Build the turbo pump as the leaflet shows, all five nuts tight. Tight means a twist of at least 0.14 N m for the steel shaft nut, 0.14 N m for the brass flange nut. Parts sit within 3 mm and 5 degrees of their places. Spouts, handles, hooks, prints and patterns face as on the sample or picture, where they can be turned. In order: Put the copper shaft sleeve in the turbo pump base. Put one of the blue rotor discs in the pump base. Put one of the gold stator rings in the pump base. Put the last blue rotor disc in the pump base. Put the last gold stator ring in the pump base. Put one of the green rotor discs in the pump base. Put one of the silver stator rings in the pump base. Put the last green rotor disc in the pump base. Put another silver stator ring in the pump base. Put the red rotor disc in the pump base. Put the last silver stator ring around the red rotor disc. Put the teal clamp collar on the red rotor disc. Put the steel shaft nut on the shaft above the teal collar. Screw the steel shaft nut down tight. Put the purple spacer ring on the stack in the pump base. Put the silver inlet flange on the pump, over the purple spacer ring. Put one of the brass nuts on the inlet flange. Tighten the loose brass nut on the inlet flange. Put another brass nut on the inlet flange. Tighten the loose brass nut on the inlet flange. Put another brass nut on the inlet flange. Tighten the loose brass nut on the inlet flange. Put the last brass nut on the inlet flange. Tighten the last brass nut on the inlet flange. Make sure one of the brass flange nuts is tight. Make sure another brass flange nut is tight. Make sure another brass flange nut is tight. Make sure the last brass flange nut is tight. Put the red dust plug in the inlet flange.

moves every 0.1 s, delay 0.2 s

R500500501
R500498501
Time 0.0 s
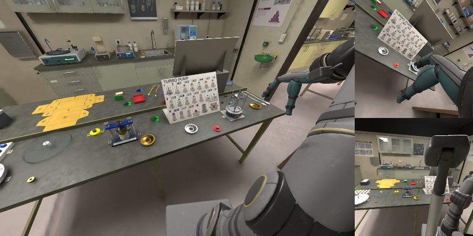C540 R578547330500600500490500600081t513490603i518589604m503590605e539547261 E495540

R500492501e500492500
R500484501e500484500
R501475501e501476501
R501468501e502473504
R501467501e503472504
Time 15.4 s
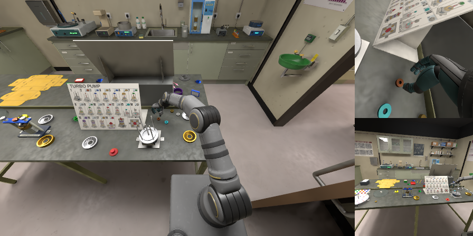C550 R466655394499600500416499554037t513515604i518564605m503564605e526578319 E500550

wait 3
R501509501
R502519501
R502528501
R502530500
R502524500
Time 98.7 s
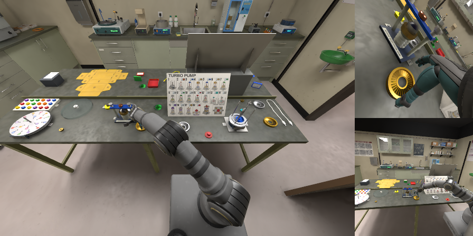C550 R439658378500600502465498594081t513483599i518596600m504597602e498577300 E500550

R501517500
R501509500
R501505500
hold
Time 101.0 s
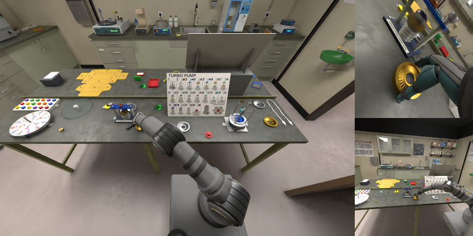C550 R439665377499600502465498594081t513490603i518583605m504584605e496582300 E500550

R550459502500503500500
R560465502500504500500
R566470501500504500500
R568474502500504500500
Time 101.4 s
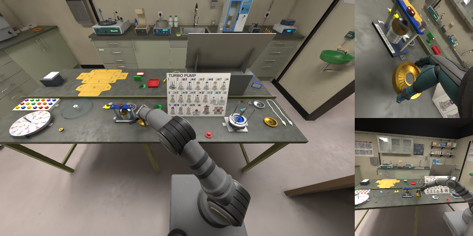C550 R450651378499600502468498595081t513490603i518583605m504584605e502570298 E500550

R570478501499504499500
R570484502499504500500
R571488502499505500500
R571490502500505500500
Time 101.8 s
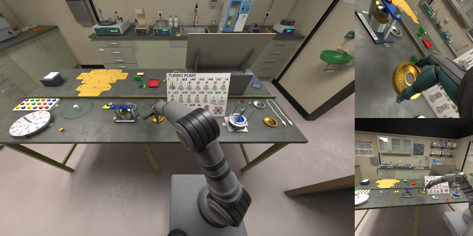C550 R472643378499600502472498596081t513490603i518583605m504584605e514559294 E500550

R571488502500505499500
R571485502500504499500
R570482502500504500500
R570480502500504500500
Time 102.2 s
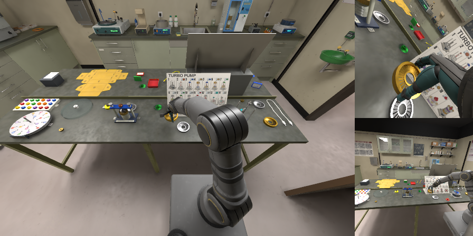C550 R495640379499600502477498597081t513490603i518583605m504584605e526552292 E500550

R570479502500504500500
R570480502499504500500
R570480502499504500500
R570480502500504500500
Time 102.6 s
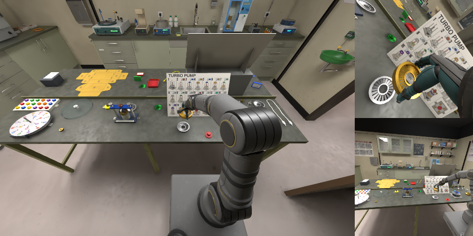C550 R518634380499600502481497598081t513490603i518583605m504584605e538548287 E500550

R569479502500504500500
R569479502500504499500t501524504i498484501m501491500
R570480502500504499500
R570481502500504499500
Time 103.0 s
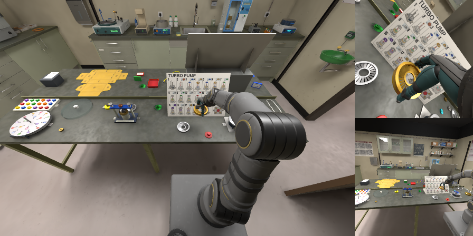C550 R540627380499600502486498599081t513490603i518583605m504584605e545547283 E500550

R570481502500505500500
R570480502500505500500
R569480502500505500500
R569480502500504500500
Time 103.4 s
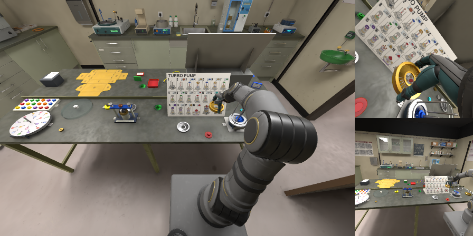C550 R563621381499600502491498600081t513490603i517583605m504584605e549547283 E500550

R569480502500504500500
R569480502500504500500
R566482502500504500500
R561487501500504500500
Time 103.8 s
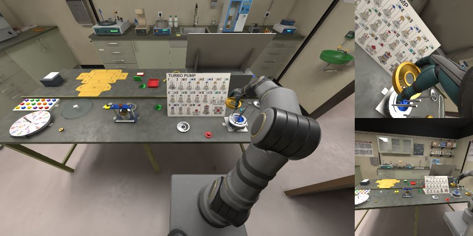C550 R586614382499600502496498600081t513490603i517583605m504584605e555549286 E500550

R545499501t499524504
R528511500500502499500
R512513500
R504508500
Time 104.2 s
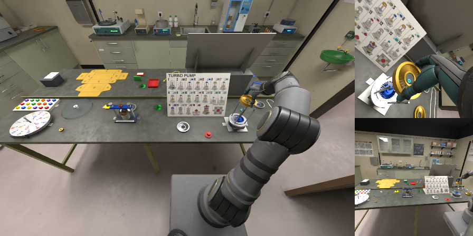C550 R604611382499600502500498600081t513490603i517583605m504584605e563554291 E500550

hold
hold
hold
hold
hold
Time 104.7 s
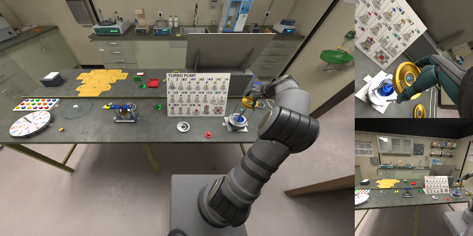C550 R606614382500600502500498600081t512490603i517583605m504584605e564555292 E500550

hold
R500500500
R499500500
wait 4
R500505502
R500510503
R500514502
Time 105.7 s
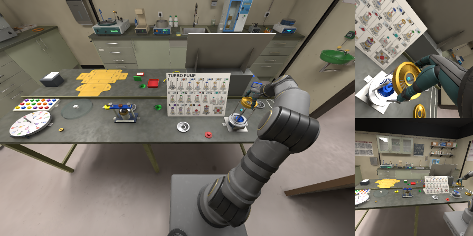C550 R606614382500600502500498600081t512490603i517583605m504584605e564555292 E500550

R500514501
R500515500
R500518500
R499524500
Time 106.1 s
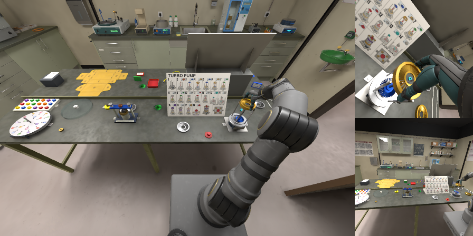C550 R606619382500600502500498600081t512490603i517583605m504584605e565556293 E500550

R500530500
R499536500
R500539500
R500541500
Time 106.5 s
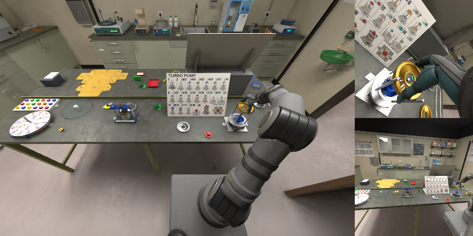C550 R606627383500600502500498600081t512490603i517583605m504584605e566557294 E500550

R500539501
R500532500
R500523500
R500512500
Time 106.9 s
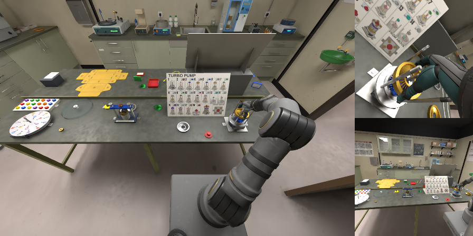C550 R606640383500600502500498600081t512490603i517583605m504584605e570560296 E500550

R500506500
Rt501525504i500483502m500491500
R500500500
hold
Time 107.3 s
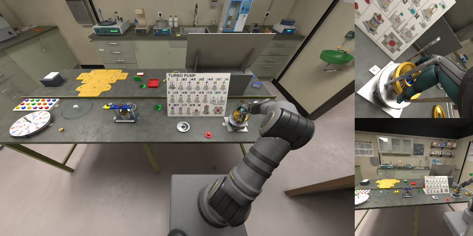C550 R606645383500600502500498600081t512490603i517583605m504584605e572562297 E500550

hold
Rt500512503i500492501m500495500
Rt499500500i499500500m500500501
Rt500499500i500501500m500501500
Rt500499499i500501500m500502500
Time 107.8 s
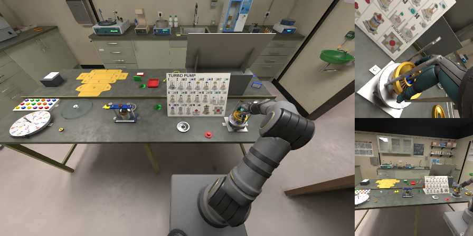C550 R606645382500600502500498600081t513489603i518583605m504584605e572562297 E500550

Rt500498499i500502500m500502500
Rt500493496i500510496m500509497
Rt500495498i500509497
Rt500499499m500506498
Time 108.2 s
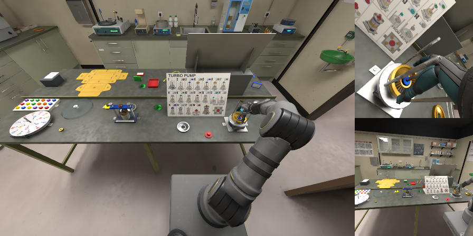C550 R606645383500600502500498600081t512488602i518585605m504586605e572562297 E500550

Ri500502499
hold
hold
hold
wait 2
